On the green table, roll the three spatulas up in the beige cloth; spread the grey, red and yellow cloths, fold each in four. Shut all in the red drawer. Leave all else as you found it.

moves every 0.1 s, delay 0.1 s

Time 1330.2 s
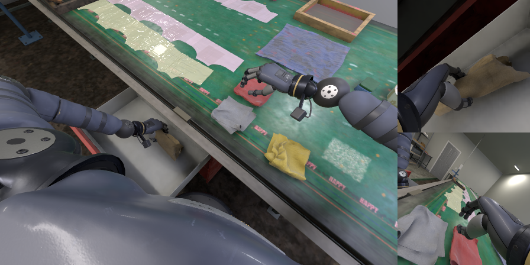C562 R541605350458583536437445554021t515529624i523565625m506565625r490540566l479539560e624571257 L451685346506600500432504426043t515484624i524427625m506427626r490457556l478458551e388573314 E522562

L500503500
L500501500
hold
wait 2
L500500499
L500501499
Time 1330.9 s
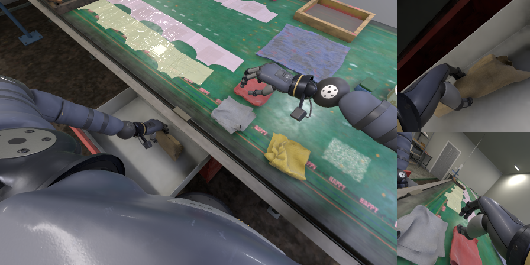C562 R541605350458583536437445554021t515529624i523565625m506565625r490540566l479539560e623571257 L451686346505600501432504426043t515484624i524427625m506427626r490457556l478458551e389574315 E522562

L500502500
L500502500
hold
L501501500
hold
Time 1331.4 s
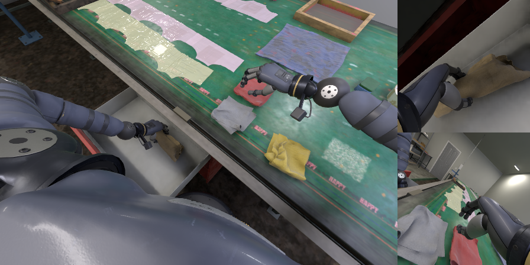C562 R541605350458583536437445554021t515529624i523565625m506565625r490540566l479539560e624571257 L451687346505600500432504426043t515484624i524427625m506427626r490457556l478458551e389575314 E522562

hold
hold
Lt501483498i499508499
Lt501492499i499501500m500501499r500502502l500500502
Lt500505500i500490500m500489500r500502504l501501503
Lt500512500i500484500m500483500r500502509l500501505
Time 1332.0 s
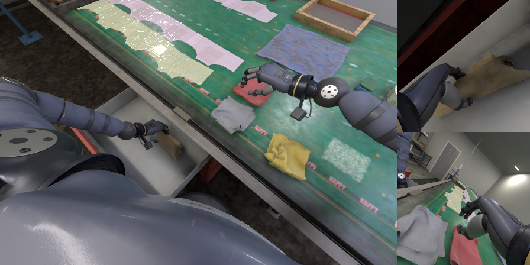C562 R541605350458583536437445554021t515529624i523565625m506565625r490540566l479539560e624571257 L452688346505600501432504426043t515484624i524426626m506426626r490458557l478459552e389575315 E522562

Lt500514500i500485500m500484500l500501504
hold
Lt500503500m500498500r500500502l500500502
hold
Ll500500502
hold
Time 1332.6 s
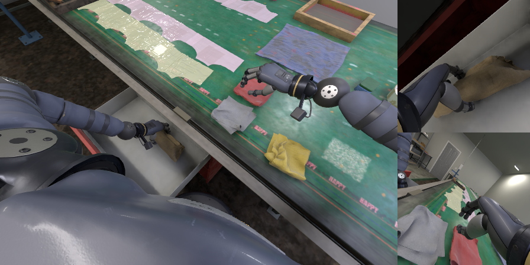C562 R541605350458583536437445554021t515529624i523565625m506565625r490540566l479539560e623571257 L451688346505600501432504426072t515497624i524410626m506410626r490459566l478460557e389575315 E522562

L499499500
L499499500499499500500l501501501
hold
L501499500500500500500
hold
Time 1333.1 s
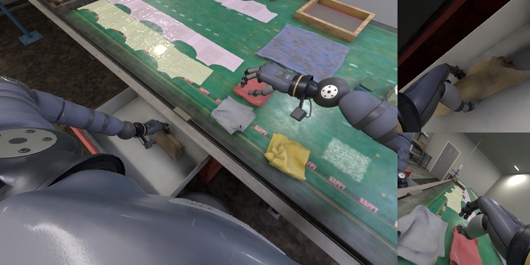C562 R541605350458583536437445554021t515529624i523565625m506565625r490540566l479539560e623571257 L451687346505600500433503426072t515497624i524410626m506410626r490460566l479461559e389574315 E522562

hold
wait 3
Le497503495
Le494506490
L499500499e494507489
Le494506489
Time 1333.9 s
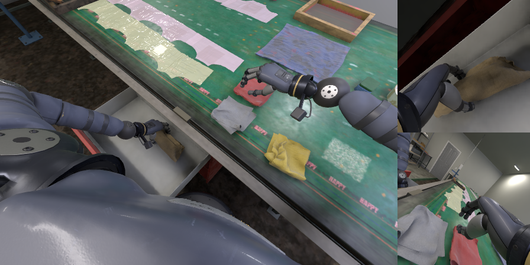C562 R541605350458583536437445554021t515529624i523565625m506565625r490540566l479539560e623571257 L451687346505600500433503426072t515497624i524410626m506410626r490460566l479461559e388576313 E522562

Le495506490
Le496507490
Le496506490
Le496506490
Le497506491
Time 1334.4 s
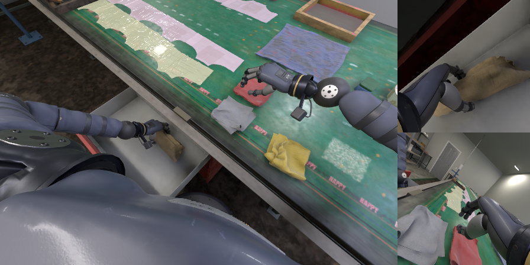C562 R541605350458583536437445554021t515529624i523565625m506565625r490540566l479539560e623571257 L451687346505600500433503426072t515497624i524410626m506410626r490460566l479461559e385579307 E522562

L501498499501500499500
L500494499503500497500
L499489498505500495500
L498486497507500493500
L497485497509500492500
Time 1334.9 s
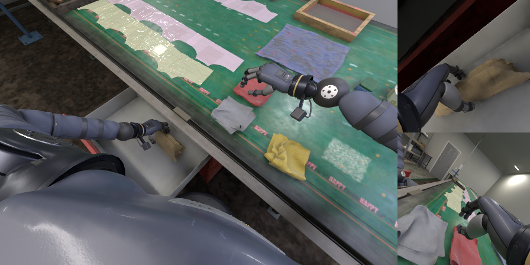C562 R541605350458583536437445554021t515529624i523565625m506565625r490540566l479539560e623571257 L451685345509600504433509426072t515497624i524409626m506410626r490460566l479461559e382581301 E522562

L497485496509500492500
L496485495508500493500
L495485494507499494500
L491487492504499496500
L490489491502501499500
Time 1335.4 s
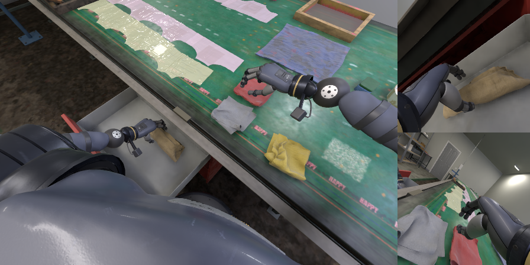C562 R541605350458583536437445554021t515529624i523565625m506565625r490540566l479539560e623571257 L449675343523595519436530429072t515497624i524409626m506410626r490460566l479461559e376587274 E522562

L491491490501503500500
L491491489500503500500
L489492487500504500500e505509463
L490491487500505500500
L491491486500505500500
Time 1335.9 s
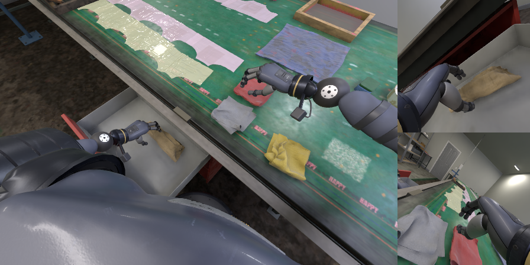C562 R541605350458583536437445554021t515529624i523565625m506565625r490540566l479539560e623571257 L444671337524595519432531433072t515497624i524409626m506410626r490460566l479461559e376589259 E522562

L493490489500506500500
L495489490499507501500
L496487490498508502500
L497487490498509503500
L498486490497511504500
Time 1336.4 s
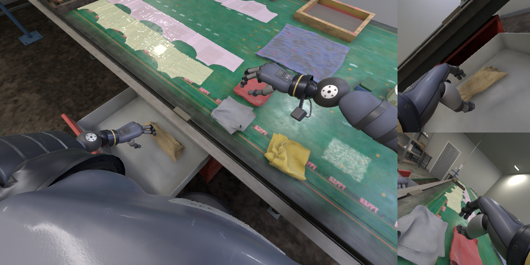C562 R541605350458583536437445554021t515529624i523565625m506565625r490540566l479539560e623571257 L440664331525596515424529441072t515497624i524409626m506410626r490460566l479461559e375585253 E522562

L499487491497511504500e491482510
L500489493498508503500e495489505
L500492495498505502500e498494503
L500496498499503501500
hold
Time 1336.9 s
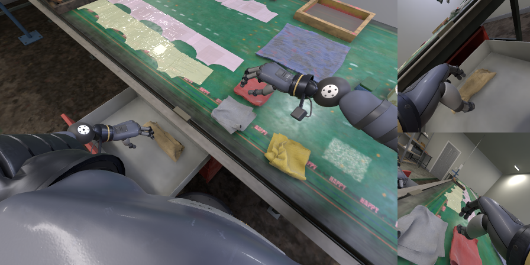C562 R541604350458583536437445554021t515529624i523565625m506565625r490540566l479539560e624571257 L440658326520598507414521454072t515497624i524409626m506410626r490460566l479461559e371577256 E522562

hold
Le502505495
Le508517484
Le515528476
Le520533475
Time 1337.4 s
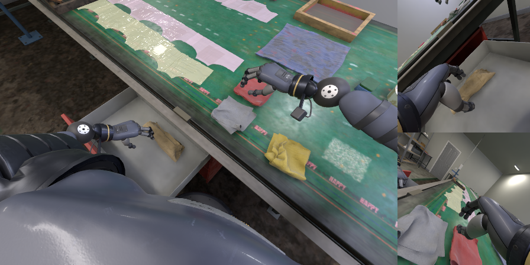C562 R541604350458583536437445554021t515529624i523565625m506565625r490540566l479539560e624571257 L440658326520598507413521455072t515497624i524409626m506410626r490460566l479461559e374584250 E522562

Le523534476
Le527534479
Le530534481
Le532533485
Le535532488
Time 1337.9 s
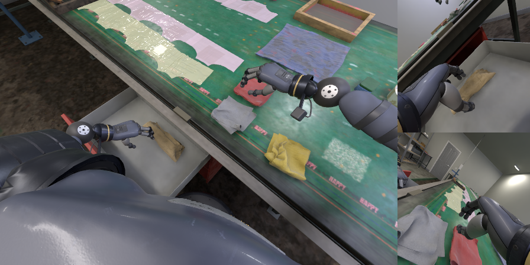C562 R541604350458583536437445554021t515529624i523565625m506565625r490540566l479539560e624571257 L440658326520598507413521455072t515497624i524409626m506410626r490460566l479461559e386599241 E522562

Le537531491
Le539530495
R501499500 L500497500500501501500t500493500i500506500m500507500e529522500
R504497499500499500500 L500491500499505501500t500488500i500511500m500512500e508508506
R508495499 L500483500499509502500t500489500i500510500m500512500
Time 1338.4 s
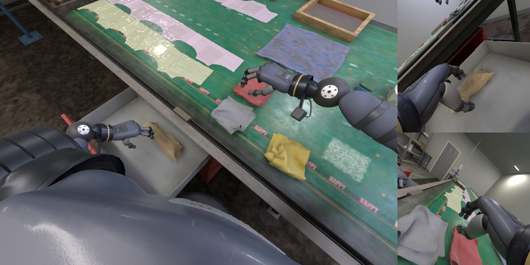C562 R541604350458583536437445554021t515529624i523565625m506565625r490540566l479539560e623571257 L440657326520598507413521455070t515495624i524411626m506411626r490460566l479461559e405615236 E522562

R511493499500498500500 L500475501499512502500t500496500i500505500m500506500
R513492498500497500500 L500471501499514502500t500497500i500505500m500503500
R514493497500497501500 L501470501499516502500t500497500
R515493497 L501470501499516502500t500499500i500501500m500502500
R515493498500498500500 L501470501499515502500t501494499i500503499m500504499r500500499l500500499
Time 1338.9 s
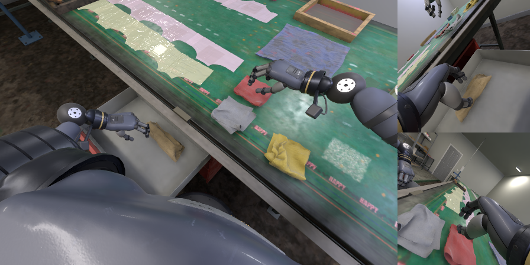C562 R547601349456583535435444551021t515529624i523565625m506565625r490540566l479539560e625574253 L440644326517599501404517477047t515484625i524423626m506423626r490460566l479461559e396611247 E522562

R515493498500498500500 L501468501500515502500t500499500i500501500m500500499r500500501l500500501
R516493497500498500500 L502466501500515503500l500500501
R517494497500498500500 L506463502500515503500i500499500m500498500r500500501
R517494497500498501500 L509461504499516502500e487485541
R517494497501498501500e503498494 L512461506500516502500
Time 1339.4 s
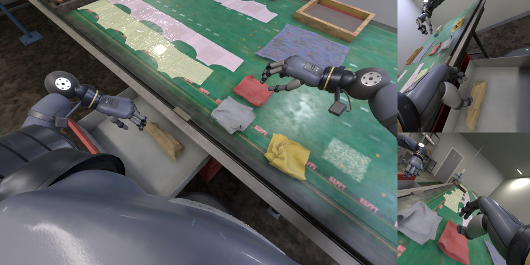C562 R556597348455583533433444549021t515529624i523565625m506565625r490540566l479539560e626574249 L441626326511599496401512506044t515483624i524424626m506424625r490460567l478461560e386604263 E522562

R518494497501498501500 L515462506500516502500
R518494496500498500500 L517468506500515502500
R517495496500498500500 L518477506500514502500
R517495496500498500500 L521485507501513502500
R517495496500498500500 L526491509502512501500
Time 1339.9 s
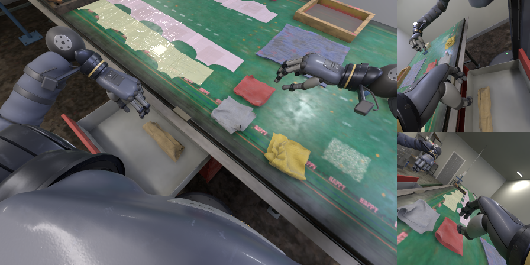C562 R565594346453582532432443546021t515529624i523565625m506565625r490540566l479539560e628574246 L449607329505600494407507535044t515483624i524424625m506424625r490460567l478461560e381591287 E522562

R517494496500498500500 L531495510502511501500e513490539
R517494496500498500500 L536497510502511501500e526505540
R516495496499498500500 L541497511502510501500e537514541
R516495496500498500500 L546497512503510500500e542513540
R517495495500498500500 L549497512503509500500e542506539
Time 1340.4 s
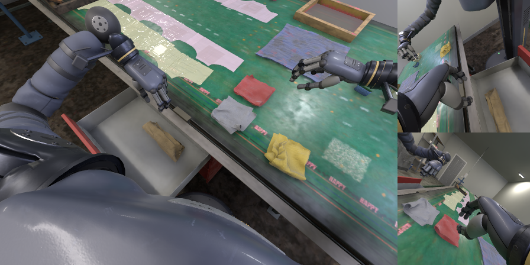C562 R575591343451582530430443543021t515529624i523565625m506565625r490540566l479539560e629572243 L467604335500600497416502554044t515483624i524424625m506424625r490460567l478461560e392588309 E522562

R517495495500498500500 L548498511502507500500e541501535
R516496495500498500500 L546499510502506500500e538497530
R515496495500498500500 L544501509501504499500e537499523
R515495496500498500500 L542504508500502499500
R515495496 L541508507500502500500
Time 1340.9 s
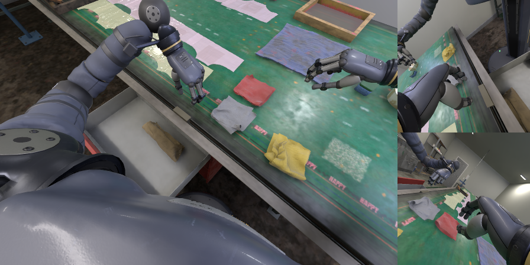C562 R585588340450582529429443540021t515529624i523565625m506565625r490540566l479539560e630571242 L495604341500600500425500566044t515483624i524424625m506424625r490460567l478461560e419590329 E522562

R515497496500499500500 L540512507
R514497496500498500500 L540516506501501499500
R513497496 L538517505
R510497497 L530515503
R507498498 L521511502
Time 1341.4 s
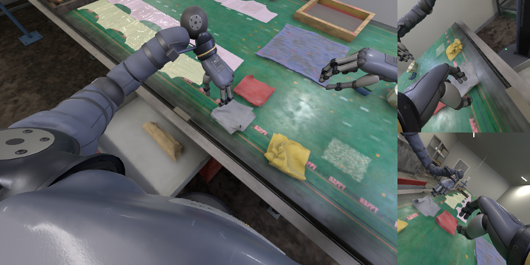C562 R592586338449582527428442538021t515529624i523565625m506565625r490540566l479539560e630570241 L515611344500600500426500567044t515483624i524424625m506424625r490460567l478461560e435592333 E522562

R503499499e501497500 L510505501
Re501496500
hold
hold
hold
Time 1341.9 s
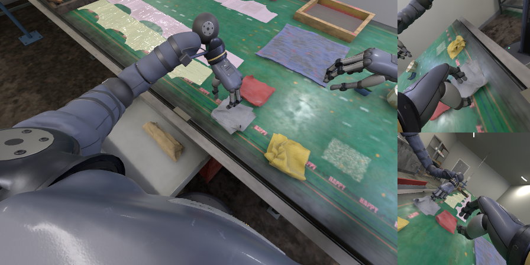C562 R594586338449582527428442538021t515529624i523565625m506565625r490540566l479539560e630569241 L521614345500600500426500567044t515483624i524424625m506424625r490460567l478461560e439593333 E522562

L500502500499500499500t500498500i500501500m500501500
L499505501498500498500t500494500i500505500m500505500
L497508501497500497500t500495500
L496510501496500496500t500498500i500501500m500500501
L497511501496501495500t501494499i500502500m500502500r500500498l500500499
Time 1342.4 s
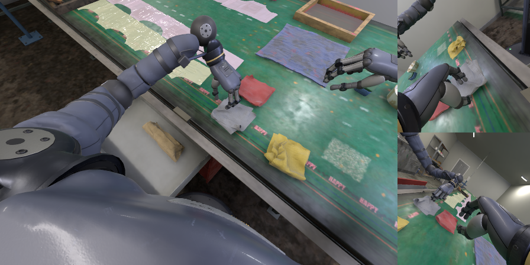C562 R594586338449582527428442538021t515529624i523565625m506565625r490540566l479539560e630569241 L520616345503600497426504567036t515478625i524428625m506428625r490460567l478461560e438595332 E522562

L497510501496501495500t500500499i500499500m500501500r500500499
L498509501497500497500t500496499i500503500m500503499
L498506500498500498500t500502500i500501500m500501500r500500501l501500500
L499503500t500501501
hold
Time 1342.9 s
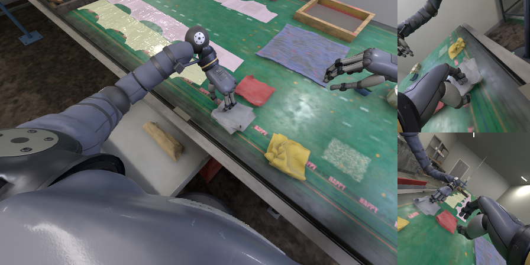C562 R594586338449582527428442538021t515529624i523565625m506565625r490540566l479539560e630569241 L519621345510599491427514567032t515476624i524429625m506429625r490460566l479461559e435598329 E522562

hold
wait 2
L500501499
L500502499
L500503500
L500503500
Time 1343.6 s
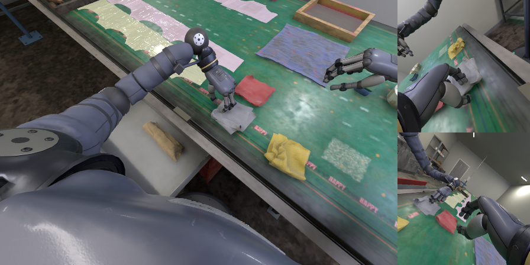C562 R594586338449582527428442538021t515529624i523565625m506565625r490540566l479539560e630569241 L519622345510599491427514567033t515477625i524429625m506429625r490460566l479461559e435598329 E522562

hold
Lt500501500
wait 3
R500500500 L501503499t500495500i500505500m500505500
hold
L502502498499500499500i500505500m500505500
L503502497t500494500i500505500m500505500
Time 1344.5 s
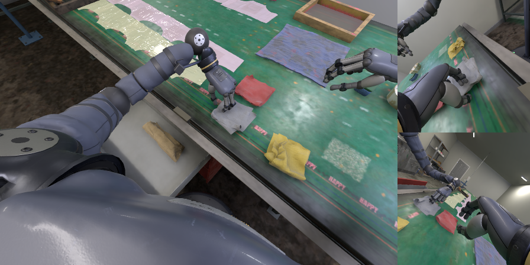C562 R594586338449582527428442538021t515529624i523565625m506565625r490540566l479539560e631569241 L519622345510599491427513567029t515476625i524433625m506433625r490460566l479461559e436598329 E522562

L504502497t500494500
L503502497t500494500
L503502497t500493498i500502499m500502499r500500499
L503502497t501488497i499505499m500505498r500500497l500500498
L503501497t501491497
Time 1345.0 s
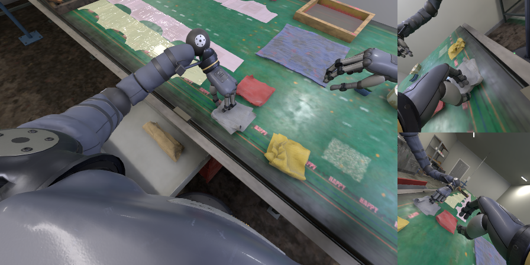C562 R594586338449582527428442538021t515529624i523565625m506565625r490540566l479539560e630569241 L521622344510599491427514567018t515471625i524438625m506438625r490460566l479461559e436599329 E522562

Lt500493498i500504499m500504499r500500497l501500497
Lt500498500r500500497
L499500500t500500501i500501500m500500501r500500497l501500498
Lt500502501i500499501r500500497l500500498
L500501500t500497499i500502500m500502500r500499498
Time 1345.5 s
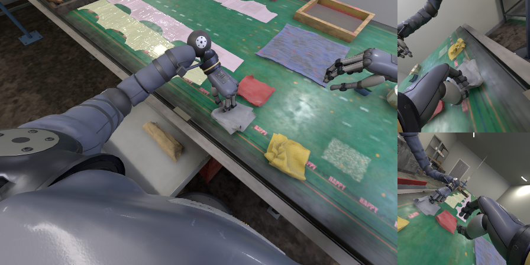C562 R594586338449582527428442538021t515529624i523565625m506565625r490540566l479539560e630569241 L521622343511599490427514567005t516462623i523443624m506443624r490460561l479461556e436599329 E522562

L501501499t501490497i499506499m500506498l500499499
L501502498t501485494i499508497m499508496r500499498l500499499
L501502498t501486495i499508497m499507497l500499498
L502501499r499499498
L502501499r499499498l500499498
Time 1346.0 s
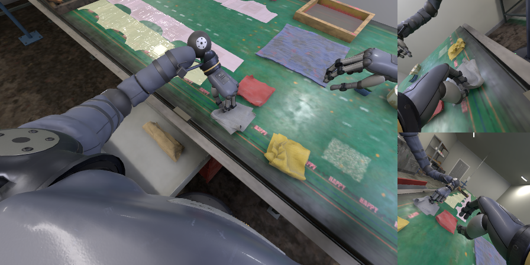C562 R594586338449582527428442538021t515529624i523565625m506565625r490540566l479539560e630569241 L522623343511599490427514567000t516460622i524445624m506446623r491459559l479459553e436599328 E522562

L501502499t501486495
L501502499r500499498
hold
Lm500507497r500499499
Li498508497
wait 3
L500499500
L500498500
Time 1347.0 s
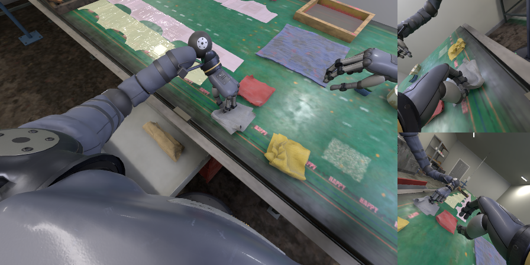C562 R594586338449582527428443538021t515529624i523565625m506565625r490540566l479539560e631569241 L522622343511599490427514567000t517460623i524445625m506446624r490457556l478458551e437599328 E522562

L500496500
L500494500
L500492500i498509497
L499492500
L499493501t501486494
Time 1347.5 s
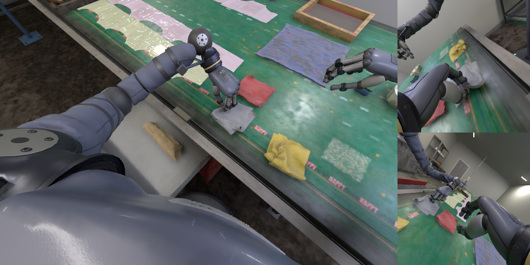C562 R594586338449582527428442538021t515529624i523565625m506565625r490540566l479539560e630569241 L522620343511599490427514567000t517460623i523445625m506447624r490457556l478458551e437598329 E522562

L500494501500500501500t501485494
L500495500
L499496500
L499497500m500507497
hold
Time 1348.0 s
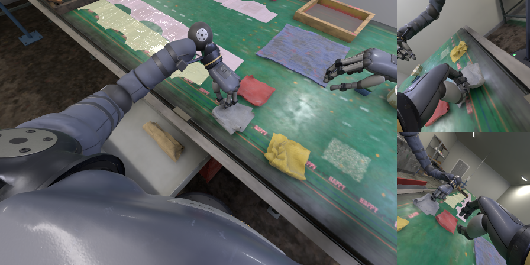C562 R594586338449582527428442538021t515529624i523565625m506565625r490540566l479539560e630569241 L522617343510599490427514567000t517460623i523445625m506447624r490457556l478458551e437597330 E522562

hold
L501496499
L502492499501500500500
L502488498i498509497
L502485497501500501500
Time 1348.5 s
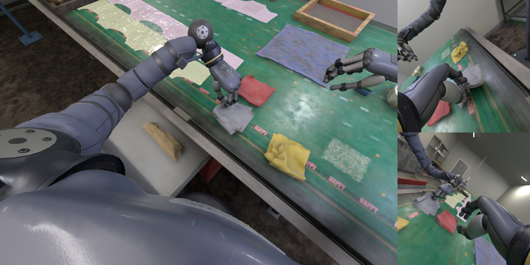C562 R594586338449582527428442538021t515529624i523565625m506565625r490540566l479539560e630569241 L522614343510599491427513567000t517460623i523445625m506447624r490457556l478458551e438596331 E522562

L503483497
L504483497
L503484497501500501500i499509496
L503484497
L504484496t500484494
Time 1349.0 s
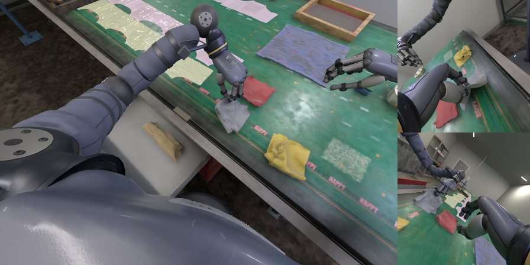C562 R594586338449582527428442538021t515529624i523565625m506565625r490540566l479539560e630569241 L524605341508599493427511567000t517460623i523445625m506447624r490457556l478458551e440592333 E522562

L504484496t500484494
L503484497501500501500
L503484496
L504484496501500501500
L504484496
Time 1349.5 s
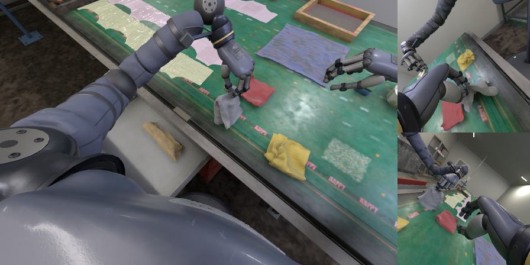C562 R594586338449582527428442538021t515529624i523565625m506565625r490540566l479539560e630569241 L526596339507600494427509567000t517460623i524445625m506447624r490457556l478458551e443588336 E522562

L504484495
L503484495501500501500
L503487496
L502491497e507498501
L501495499
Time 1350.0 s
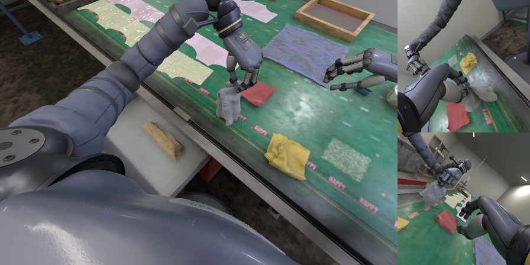C562 R594586338449582527428442538021t515529624i523565625m506565625r490540566l479539560e630569241 L528588337505600495427507568000t517460623i524445625m506447624r490457556l478458551e446584338 E522562

hold
hold
hold
hold
hold
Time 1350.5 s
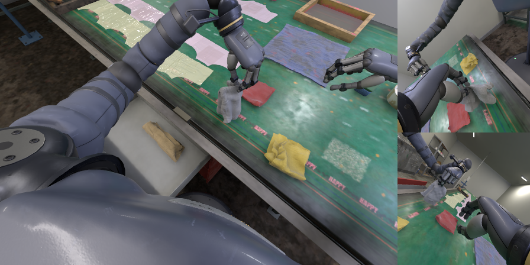C562 R594586338449582527428442538021t515529624i523565625m506565625r490540566l479539560e630569241 L528588337506600495427507567000t517460623i524445625m506447624r490457556l478458551e447584338 E522562

hold
hold
hold
hold
hold
